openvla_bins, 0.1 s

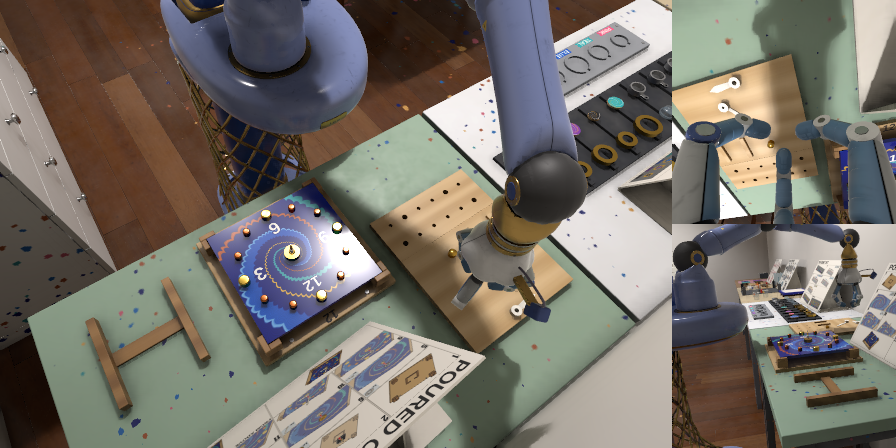R 210 89 658, -1 50 87, -98 -17 9, 30, tips 0 -25 133, 19 11 133, -19 11 133. Base. Camera 715, 1 -50 -86

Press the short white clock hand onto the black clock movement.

136 129 128 128 129 130 50 128 128 128 128 128 128 128 128 128 128 128 128
